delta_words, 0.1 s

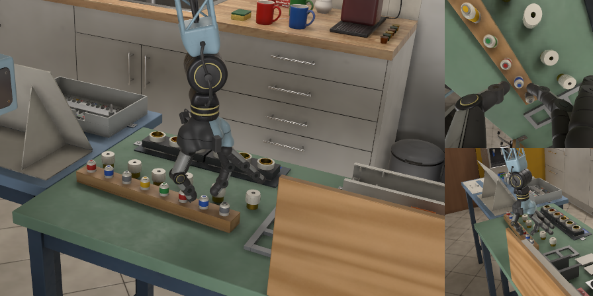R -4 668 1203, 3 100 2, 89 -4 46, 33, tips 0 -30 176, 30 123 159, 0 26 178, -30 125 157. Camera 742, 2 43 90, 100 -5 0

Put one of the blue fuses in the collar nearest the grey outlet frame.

R right 1 down 10 near 1 tipaway 0 open 1t500500500i500502499m500502500r500499501
